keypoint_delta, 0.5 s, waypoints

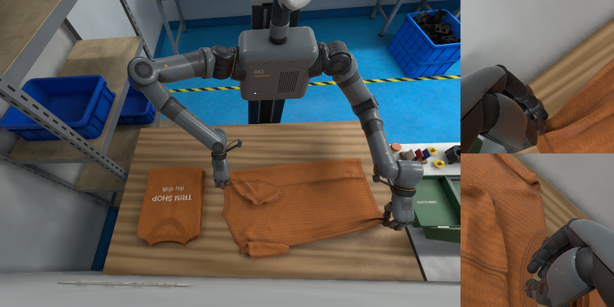R -91 898 354, 0 100 1, -1 1 -100, 8, tips 17 36 122, 25 59 124, 6 63 124, -14 62 121. L 544 890 161, -2 99 -16, 2 16 99, 0, tips 18 -45 120, 24 -58 125, 6 -57 124, -13 -51 121. Base. Camera 957, -7 87 48, 100 8 0

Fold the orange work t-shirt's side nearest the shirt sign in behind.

R496534515499501505499501496t500496502i500502501m500499500r500500500 L500500500t505471483i498525488m500512494r500500500 B500500500
